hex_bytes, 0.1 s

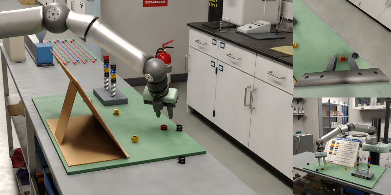R 71 591 1587, 18 85 50, 94 -1 -33, 35. Base. Camera 661, 0 32 95, 100 -1 0

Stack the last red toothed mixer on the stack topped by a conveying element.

7C27FC866800800800AF8800800800
